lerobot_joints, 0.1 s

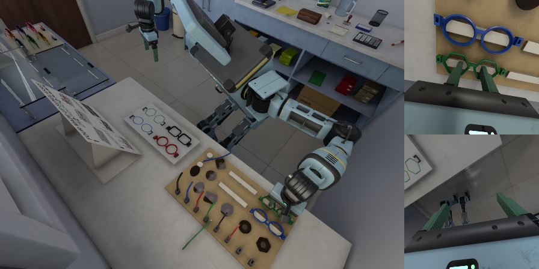R joints 21 132 40 117 134 -86 46, 401 -278 204, 0 0 -100, 0 -100 0, 110. L joints 115 113 -75 106 -85 93 11, 294 632 28, 0 0 -100, 29 -96 0, 40. Torso joints 252. Base. Camera 702 662 793, -35 -49 -80, -85 52 6
{"right_j1.pos": 21.5, "right_j2.pos": 132.0, "right_j3.pos": 39.8, "right_j4.pos": 117.5, "right_j5.pos": 134.1, "right_j6.pos": -86.2, "right_j7.pos": 46.4, "right_grip.pos": 100, "left_j1.pos": 114.7, "left_j2.pos": 112.8, "left_j3.pos": -74.7, "left_j4.pos": 106.3, "left_j5.pos": -84.7, "left_j6.pos": 92.9, "left_j7.pos": 10.9, "left_grip.pos": 36, "t1.pos": 252.1, "forward.pos": 0.0, "left.pos": 0.0, "turn_left.pos": 0.0}

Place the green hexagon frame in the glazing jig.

{"right_j1.pos": 21.5, "right_j2.pos": 132.0, "right_j3.pos": 39.8, "right_j4.pos": 117.5, "right_j5.pos": 134.1, "right_j6.pos": -86.2, "right_j7.pos": 46.4, "right_grip.pos": 100, "left_j1.pos": 114.7, "left_j2.pos": 112.8, "left_j3.pos": -74.5, "left_j4.pos": 106.3, "left_j5.pos": -84.6, "left_j6.pos": 93.1, "left_j7.pos": 10.9, "left_grip.pos": 19, "t1.pos": 252.1, "forward.pos": 0.0, "left.pos": 0.0, "turn_left.pos": 0.0}
